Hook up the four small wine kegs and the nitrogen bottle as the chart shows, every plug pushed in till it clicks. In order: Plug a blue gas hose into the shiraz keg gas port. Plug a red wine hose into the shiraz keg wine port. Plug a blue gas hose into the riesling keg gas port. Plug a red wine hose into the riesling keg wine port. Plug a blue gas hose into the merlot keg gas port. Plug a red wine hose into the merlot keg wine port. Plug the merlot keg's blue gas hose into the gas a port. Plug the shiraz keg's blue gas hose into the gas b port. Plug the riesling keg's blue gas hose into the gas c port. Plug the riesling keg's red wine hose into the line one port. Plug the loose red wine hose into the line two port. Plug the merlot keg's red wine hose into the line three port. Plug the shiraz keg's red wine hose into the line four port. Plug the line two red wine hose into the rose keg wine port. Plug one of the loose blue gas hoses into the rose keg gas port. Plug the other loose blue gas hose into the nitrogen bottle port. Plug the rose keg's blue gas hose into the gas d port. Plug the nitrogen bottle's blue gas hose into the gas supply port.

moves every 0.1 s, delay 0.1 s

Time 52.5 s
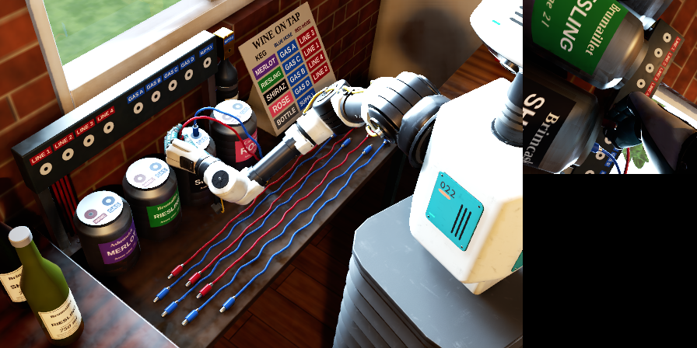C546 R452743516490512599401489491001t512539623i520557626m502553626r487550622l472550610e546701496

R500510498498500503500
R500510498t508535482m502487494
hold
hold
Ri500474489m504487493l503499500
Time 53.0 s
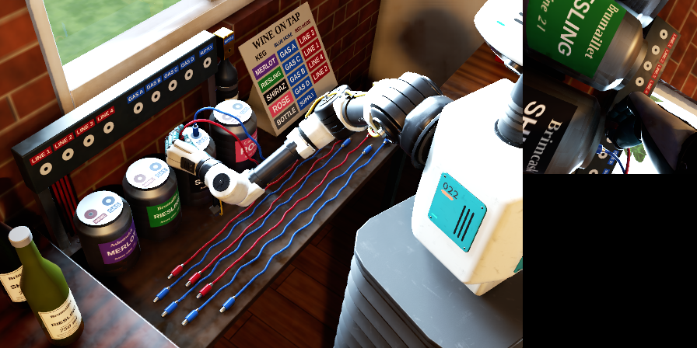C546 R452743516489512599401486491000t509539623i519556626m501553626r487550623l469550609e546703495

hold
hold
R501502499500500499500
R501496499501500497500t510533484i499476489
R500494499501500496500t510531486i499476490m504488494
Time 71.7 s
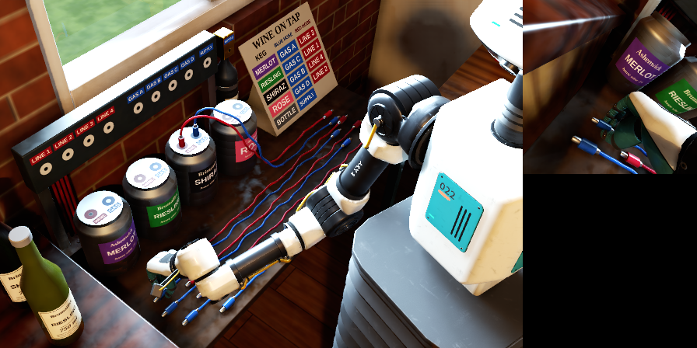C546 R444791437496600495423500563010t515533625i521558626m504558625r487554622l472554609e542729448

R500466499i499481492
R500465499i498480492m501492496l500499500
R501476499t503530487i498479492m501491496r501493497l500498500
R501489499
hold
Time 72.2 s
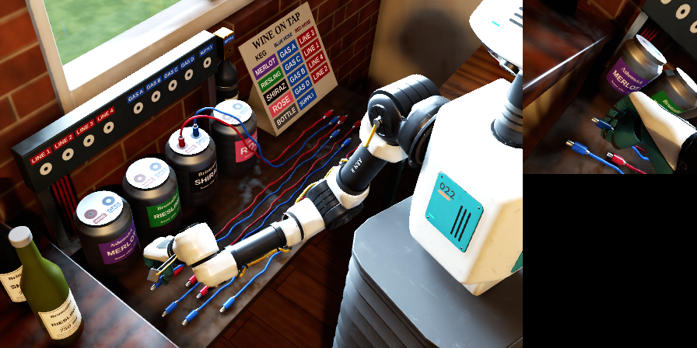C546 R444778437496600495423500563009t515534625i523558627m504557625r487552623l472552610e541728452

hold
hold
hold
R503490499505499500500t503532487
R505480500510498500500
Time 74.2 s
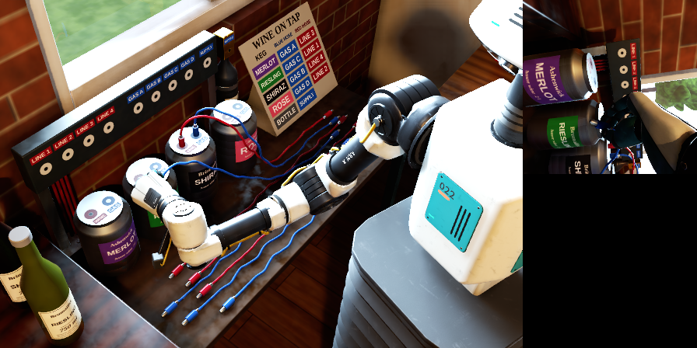C546 R440738473504557582410467527007t512535625i530553626m503560627r488546620l472551610e533723459

R493481526518497492500m501487494l500499500
R495485526517498491500
R495488526517498491500
R495491527518498490500
R496496526517498490500
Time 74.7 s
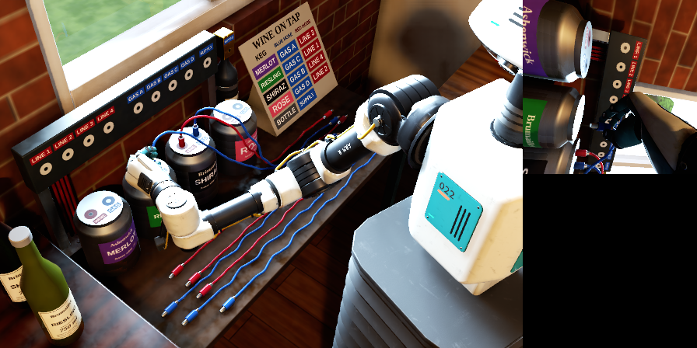C546 R438731486507532594405475516007t511535625i530553626m504560627r488546620l472550610e531719466

R497501524517498489500
R498506521516498489500
R499509515514498491500
R500509508510498494500
R500506502505499496500
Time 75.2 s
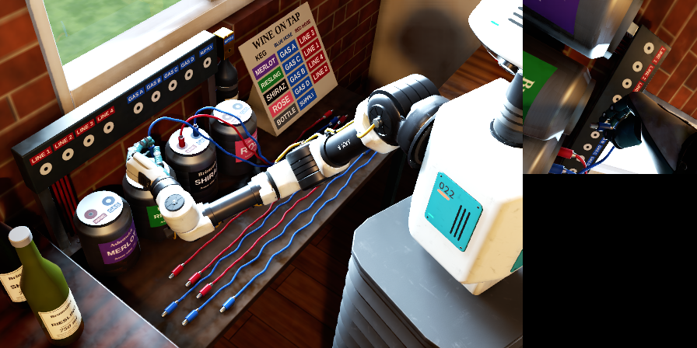C546 R436734495507507600401488508007t511535625i529553626m504560627r488546620l472550610e531718469

hold
hold
R501498499
hold
R502498499500497502500
R503500499501491506500
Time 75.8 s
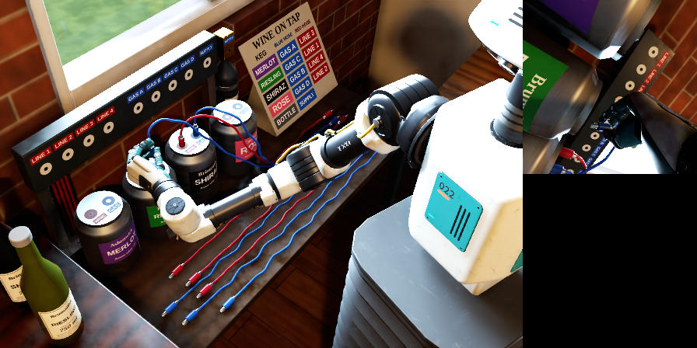C546 R436734495506505600401488507007t511535625i529553626m504560627r488546620l472550610e531718469

R504501499502486510500
R504501499502484511500
R504501499502484511500
R504502499502484510500
R504502500502484510500
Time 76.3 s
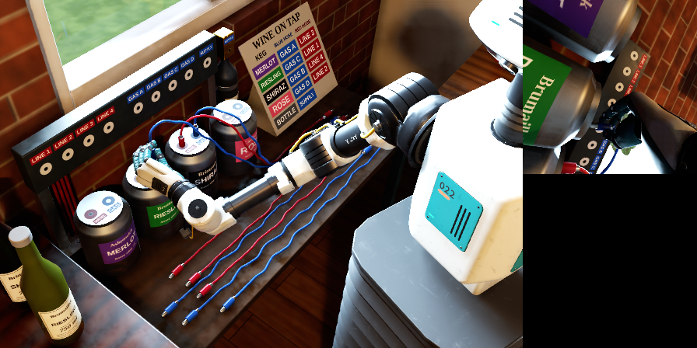C546 R437736495480501598406472481007t511535625i529553626m504560627r488546620l472550610e540715479

R504502500501484511500
R504502500501488508500
R502501500501494504500
hold
hold
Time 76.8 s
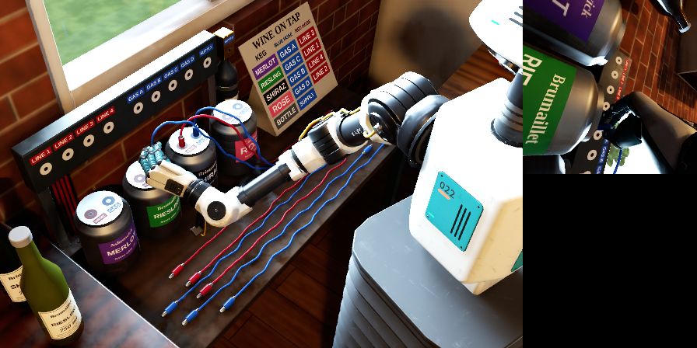C546 R438737495464497593414462466007t511535625i529553626m504560627r488546620l472550610e543712484

R500498498500500500500
hold
R500500499502500502500
R499503499505501504500
R499506499
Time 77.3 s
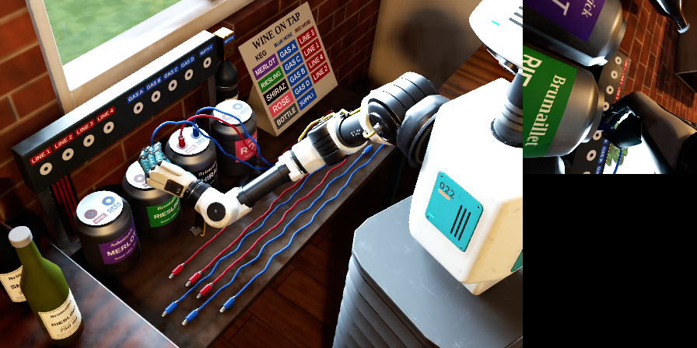C546 R438737495465493593415461465007t511535625i529553626m504560627r488546620l472550610e543713483

R499506498
R500505498
R500505499
R500505499
R500505499
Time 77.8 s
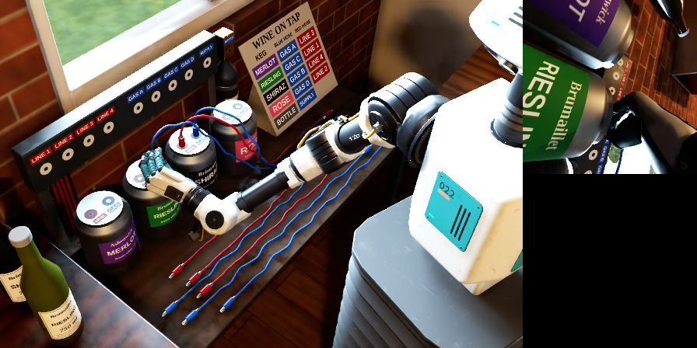C546 R437741495465491593415460465007t510535624i529553626m504560627r488546620l472550610e542715480

hold
hold
hold
R500499499500500500500t508529488i491486494m501487494r499501500l500501500
R500497498t507516495i492494497m500494496r499508501l498507500
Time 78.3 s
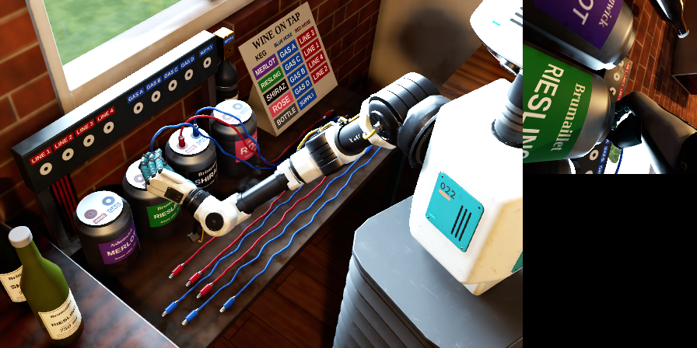C546 R437741495465491593415460465007t510535624i528553626m504561627r488547620l472550610e542716479

R500496498t506500499i494505499m500501498r499516502l499512500
R500496498500500499500t506495500i497508499m500503498r500512501l500513500
R500497499500500495500t507495500i498510499m500503499r500509500
R500498499501500490500r500505500l501506500
R500498500501500487500t501498500i499502500m500501500
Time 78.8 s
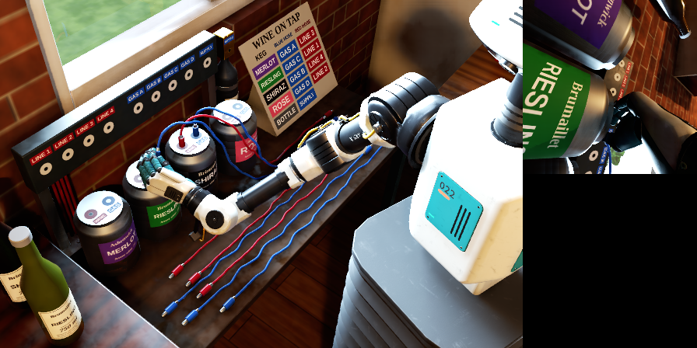C546 R437741495465493593413466465020t516530624i521565625m504564625r487563621l472565610e543715481

R501498500501500486500i500499500
R501498501501500485500t499500500
R501498500501500485500
R500498500501500486500
R500498500501500487500
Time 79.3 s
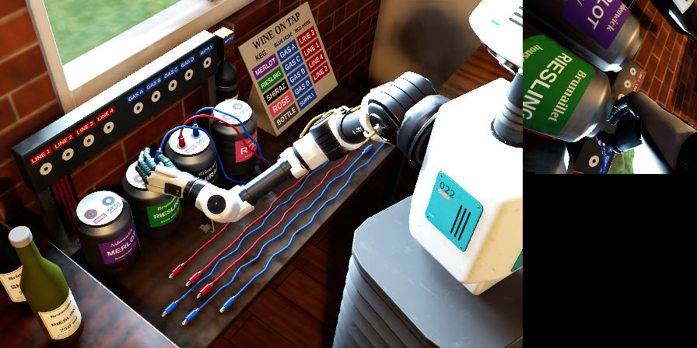C546 R437741496464501593407489464020t515529624i521564625m504564625r487564622l472567610e545710487

R500498500500500491500
R500498499
hold
hold
Rt500503500i500497500m500497500r500496500l500496500
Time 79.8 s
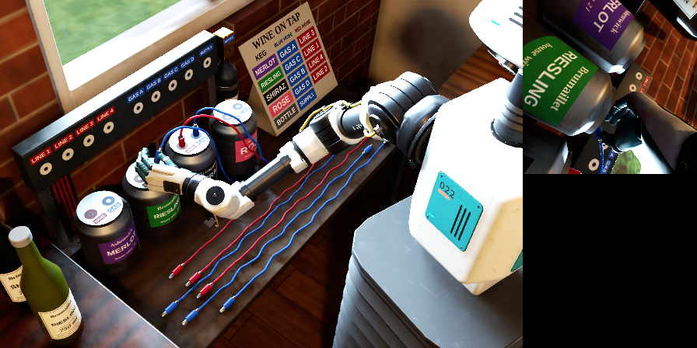C546 R437741496464504593407496464020t515529624i521564625m504564625r487564622l472566610e545709489

Rt500504500i500495500m500495500r500495500l500494500
Rt500504500m500495500r500494500l500494500
Rt500504500i500495500m500495500r500494500l500494500
Rt500504500i500495500m500495500r500494500l500494500
Rt500504500i500495500m500495500r500494500l500494500
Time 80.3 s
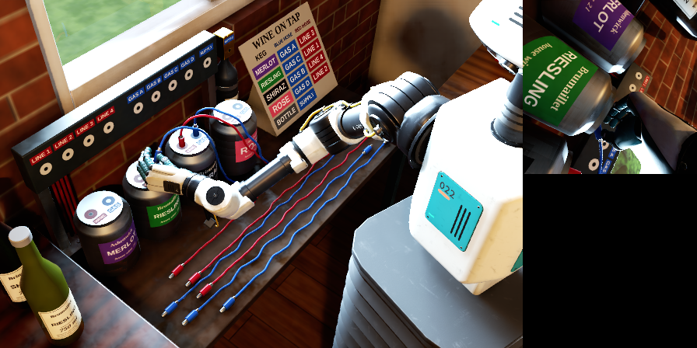C546 R437741496464504593407496464006t515535624i521556625m504556625r487555622l472556610e545709489

Rt500505500i500495500m500495500r500495500l501495500
Rt500505500i500495500m500495500
Rt500505500
Ri500498500m500499500
Rt501509497i499494498m500497499
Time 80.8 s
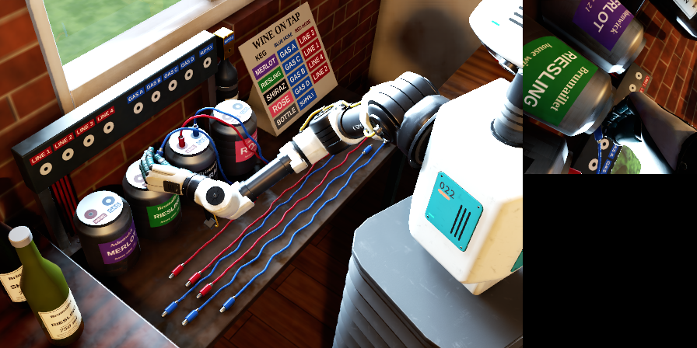C546 R437741496464504593407496464000t515540625i521552626m504551625r487551622l473552610e545709489

Rt502519492i499488495m501495497
Rt503525489i498486494m501493497
Rt503519492i499488495m501495498
Rt502509496i500493497m500498499
Rt501499500i501498499m499500500
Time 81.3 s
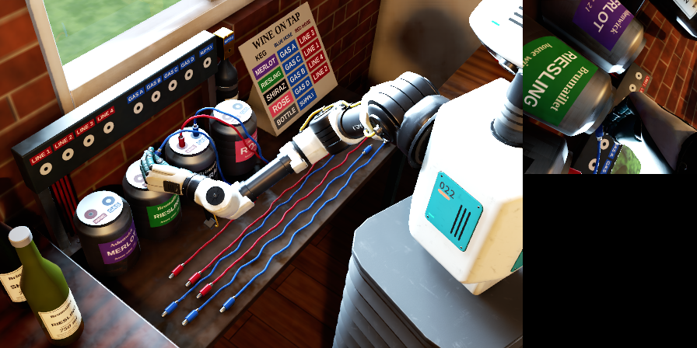C546 R437741496464504593407496464000t514544623i522551626m504550625r487551622l473552610e545709489

Rt500500499
hold
hold
R501497496t501502499
R502494493t501498500i500501500m500503500r500503500l499504500
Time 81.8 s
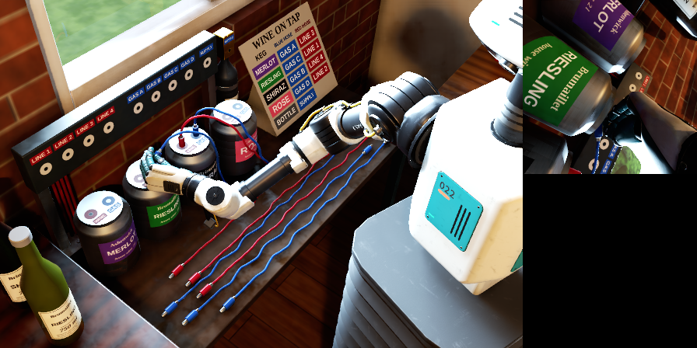C546 R437741496464504593407496464000t514542623i521552626m503550625r487551622l473552610e545709489

R505490487t500489501i501511502m501508500r500508500l499507500
R506486484500502501500t500483501i501516501m500520502r500513500l500513500
R503483484495505502500t500484501i500515500m500515500r500516500l500512500
R499481487489509504500m500510499
R496483492486512504500i499504499l500507500
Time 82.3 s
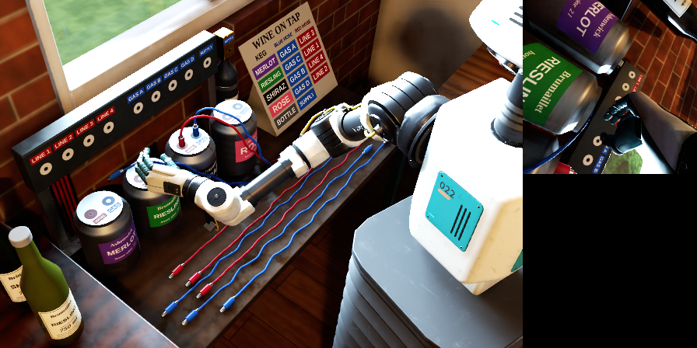C546 R439735490470510595405492470029t514524624i522568626m504568625r487568622l472567610e544710487

R494486497486513503500t501499500
R492489500486513502500t501501500
R492490502485512502500
R492491504485512502500
R492491505486513501500
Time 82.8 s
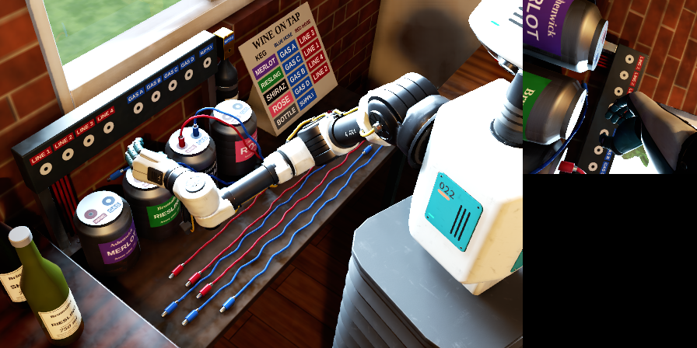C546 R436731490489533594402483495030t515524624i521570626m504569625r487570622l472571610e536711482

R491492506486513501500
R492492506486513500500
R493492507486513500500
R493491507486513499500
R494491507486513499500
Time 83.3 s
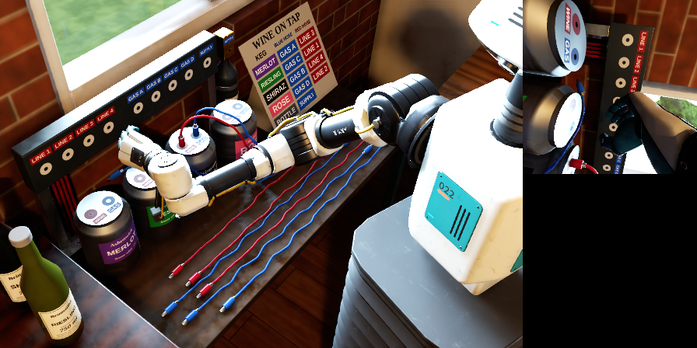C546 R433728494512557581404486524030t515525624i521570626m504569625r487570622l472571610e525708479

R495490506486513499500
R495490506486513499500
R496490506486513498500
R497489506486512498500
R498490505486512498500
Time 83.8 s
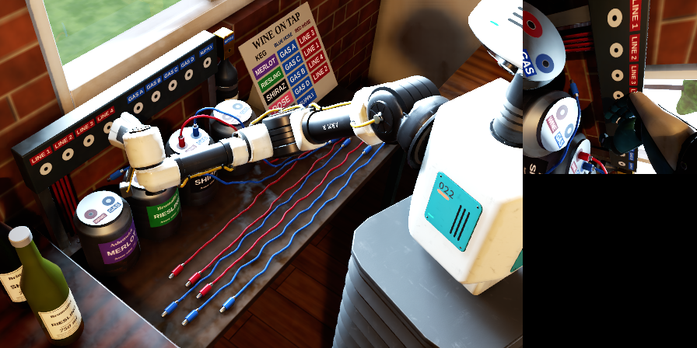C546 R431725496530574560412498547030t515525624i521570626m504569625r487570622l472571610e515702478

R499490506485512498500
R500492507485512497500
R501494508485512497500
R501498508486512497500
R502501508488510498500
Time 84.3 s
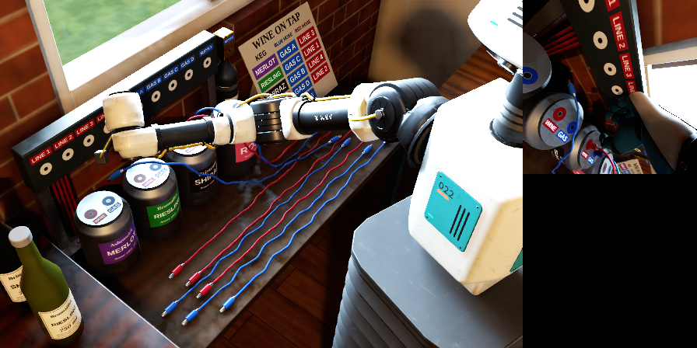C546 R431723499543584534423515561030t515525624i521570626m504569625r487570622l472571610e508693479

R502502508491507498500
R502501504
R502500501
R502499499500500500500
hold
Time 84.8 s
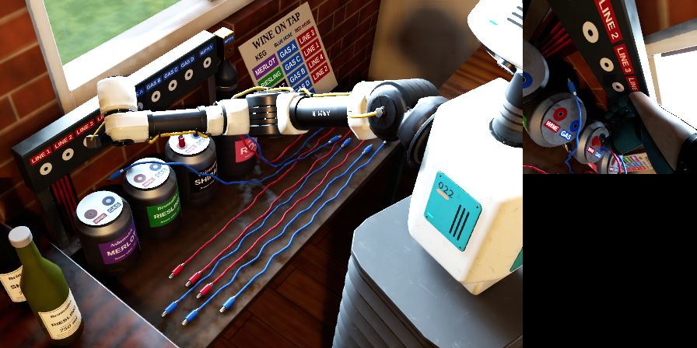C546 R431725501546585524427521565030t515525624i521570626m504569625r487570622l472571610e507691480

hold
R500499493502503502500t500504499i500497499r500496500l500496500
R498501487504506505500t501516496i500491498m500497499
R496503481506509507500t500505499i500497499m500499500
R493504480507511508500t501515496i500492498m500495499
R490505481508511509500t500497501i500501500m500500501
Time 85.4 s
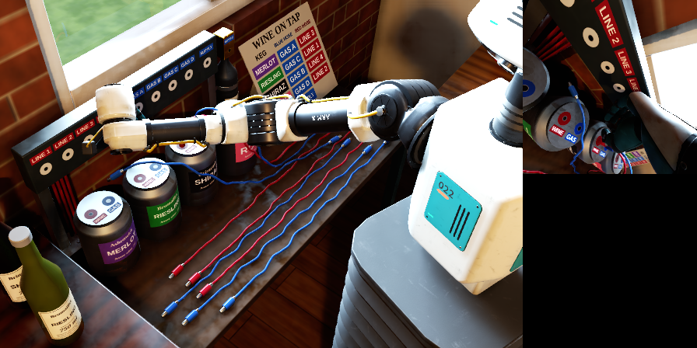C546 R430726496543587525432513572017t516534622i521564624m504567625r487566622l472568610e505696471

R487506483509511510500t501511497i500494499m500497499
R486507484510510511500t500495502i500503501m500500501
R485508484510509511500t501507498i500496499m500497499
R486507485511508511500t499488503i500505502m500500501
R487506486511507511500
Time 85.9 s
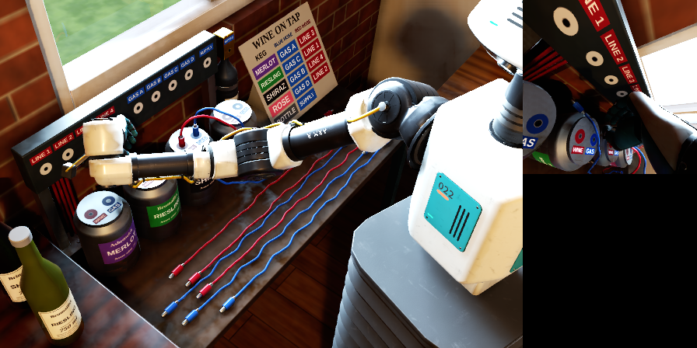C546 R422730488532589532446490583007t516540621i521560623m504564624r487566622l472568610e500701454

R486506492511506511500
R485507498510505511500
R489507503508504509500
R494507505506502506500
R498504504
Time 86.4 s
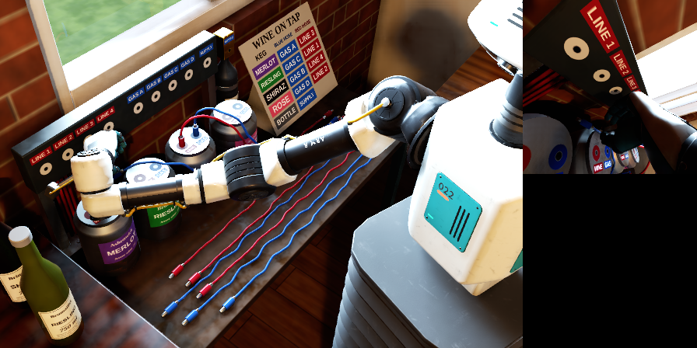C546 R414734486521587544458468585022t515528624i521565625m504565625r487566622l472568610e496699444

R500501502501500502500
R502498500
hold
hold
R499508502
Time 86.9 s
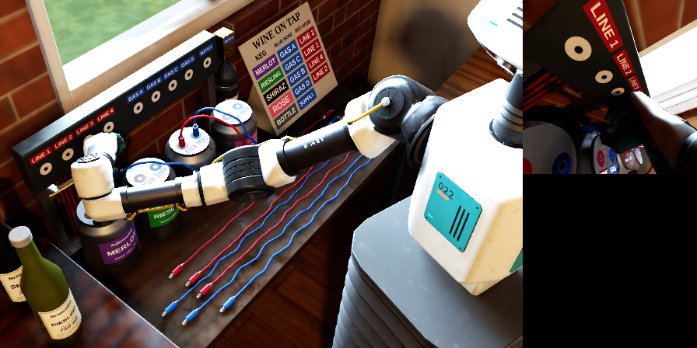C546 R414735487519587546459465584022t515528624i521565625m504565625r487566622l472568610e496700444

R497518505500500499500
R499524508
R504521510
R505512507
hold
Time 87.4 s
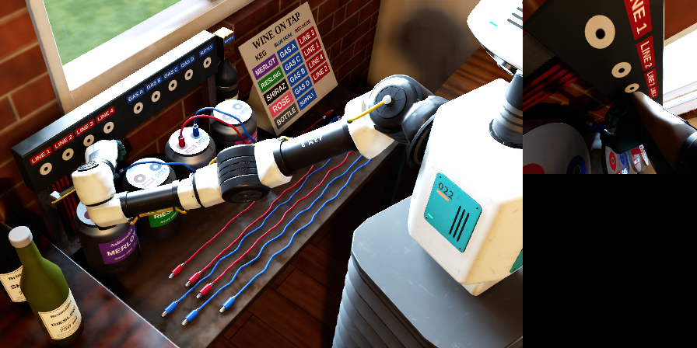C546 R413746491520587546458466584022t515528624i521565625m504565625r487566622l472568610e494697441

hold
hold
hold
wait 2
R504497500
hold
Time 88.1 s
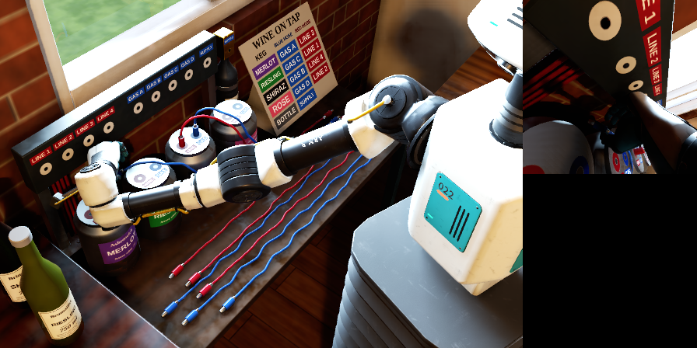C546 R413745491520587546458465584022t515528624i521565625m504565625r487566622l472568610e494697442

hold
hold
hold
R503499501
R503501502
R504503503
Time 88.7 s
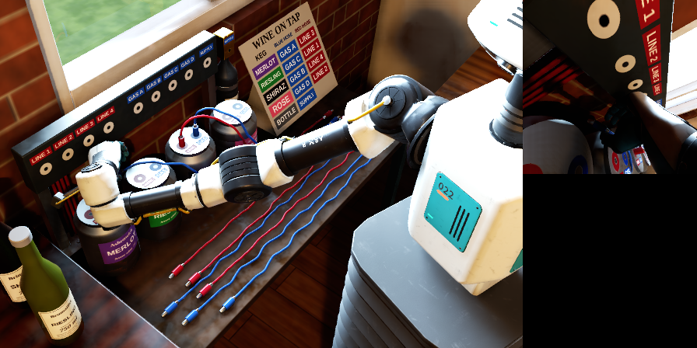C546 R414746492520587546458465584022t515528624i521565625m504565625r487566622l472568610e495698442

R503503502
R504503502
R503502502
R504503503
R503501502
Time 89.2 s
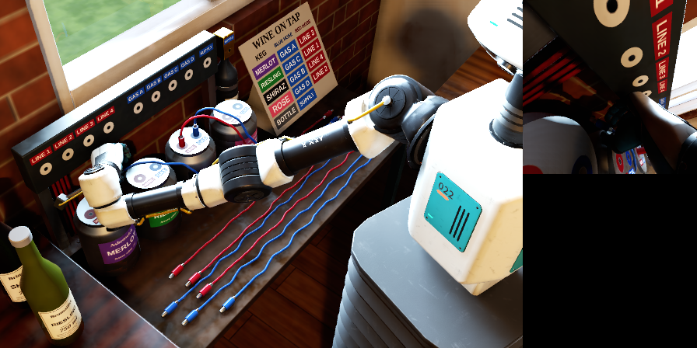C546 R414749493520587546458465584021t515529624i521565625m504565625r487566622l472568610e494698442

hold
Rt500499501
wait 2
R502500501t500501500i500498500m500499500r500498500l500499500
Ri500499500
Ri500499500r500499500
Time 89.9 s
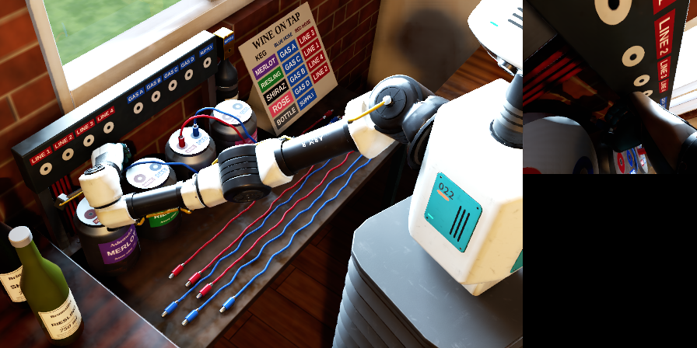C546 R414749493520587545458466584020t515530624i521564626m504565625r487565622l472567610e494696442

R502499500
Rt499499500
hold
hold
Rt500503501i500495500m500495500r500494500l500494499
hold
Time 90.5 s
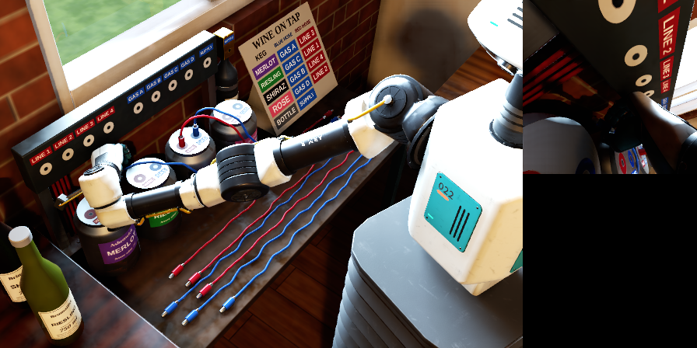C546 R414749493520587545458466584017t515531624i521563626m504563625r487563622l472565609e493696441

Rt500504500i500494500m500495500r500494500l501494500
Rt500500499i500499500m500495500r500494500l501495500
Rt500504499i500497499m500499500l500495500
Rt500509498i500495498m500499499
Rt501512497i500494498m500498498
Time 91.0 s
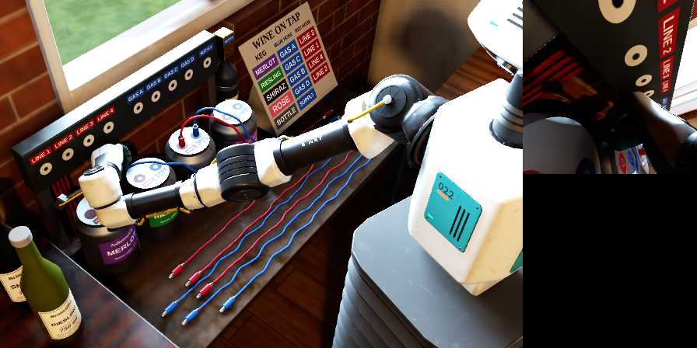C546 R414749493520587545458466584012t515533625i521560626m504559626r487555622l472556609e493696441

Rt500509498i499495499m500498499
hold
Rr500498499
Ri500494498l500499500
hold
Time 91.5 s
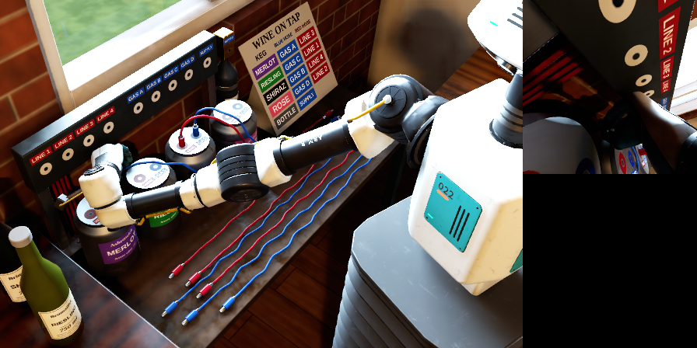C546 R414750493520587546458465584011t515533625i521560626m504559626r487554622l472556609e493696441

hold
R502494497t501511497i500493498m500497499
R502489495t501516495i499490497m501495498
R500482490t502520493i499488496m501494498
R499475487t502520493
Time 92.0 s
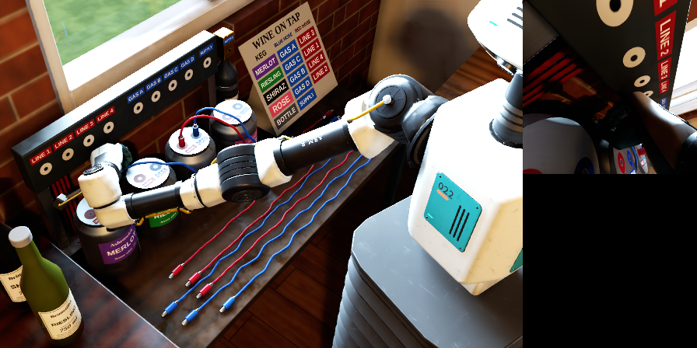C546 R414748492520587545458466584011t515534625i521560626m504559625r487554622l472555609e494697442

R498470483
R499469483
R500478488
hold
hold
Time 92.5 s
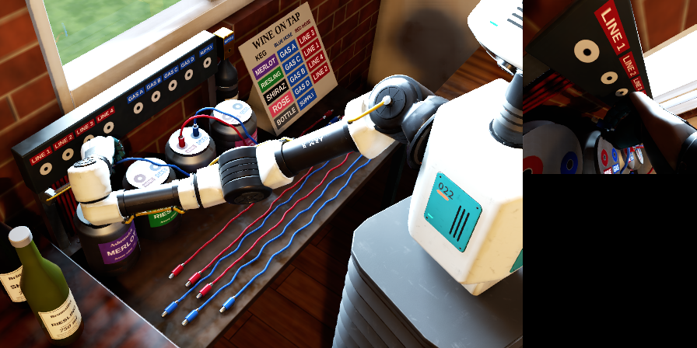C546 R412736485520587546458465584010t515534625i521560626m504559626r487554622l472555609e494698441

R502498500
hold
hold
hold
hold
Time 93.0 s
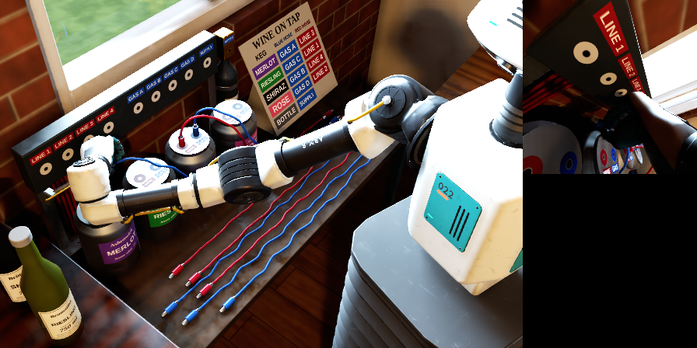C546 R412736486520587546458465584010t515534624i521560626m504559626r487554622l472555609e494698441

hold
hold
hold
hold
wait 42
R504493496503497498500
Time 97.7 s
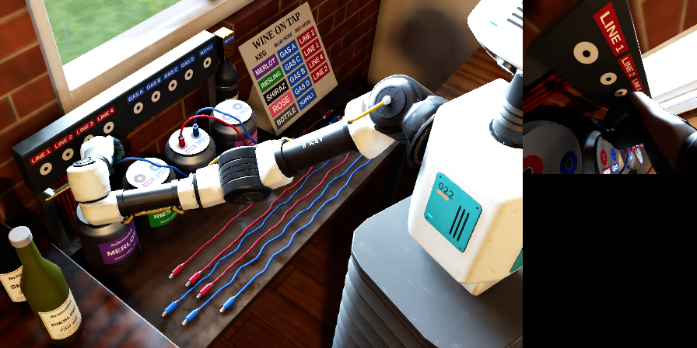C546 R412736486520587546458465584010t515534624i521560626m504559626r487554622l472555609e494698441

R506489494506493495500
R509489494509490492500
R512491497511488491500
R513494501512487490500
R514496504512487489500
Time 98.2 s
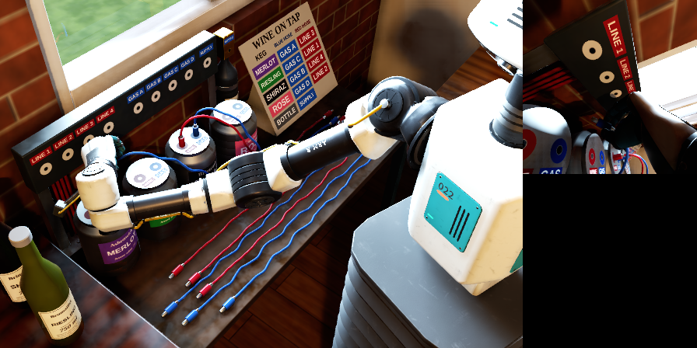C546 R417732485521574564438460567010t515534624i521560626m504559626r487554622l472555609e501706445

R513498507512488489500
R514499508513488489500
R514499508512487489500
R515499508512487489500
R515499508511488489500
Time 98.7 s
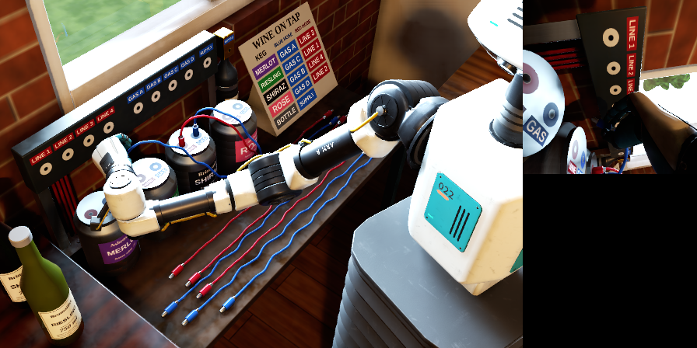C546 R422732489518557580420462545010t515534624i521560626m504559626r487554622l472555609e512713455

R516498507511488488500
R516497506512488488500
R517498506512488488500
R517498506511488488500
R517498506511488488500
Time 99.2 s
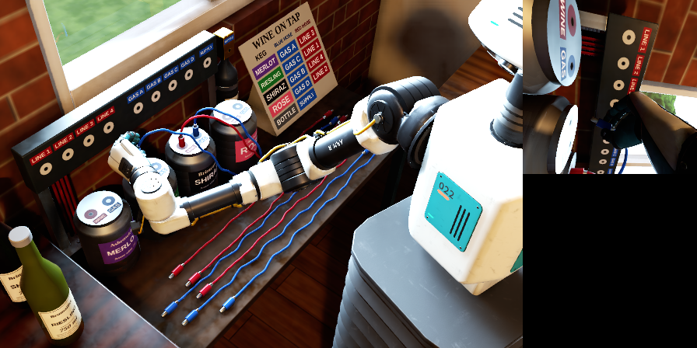C546 R430731493509537593406473520010t515534624i521560626m504559626r487554622l472555609e524715467

R516500505511488487500
R515501504511489487500
R513504503511489487500
R512507502511489488500
R509509501508490489500
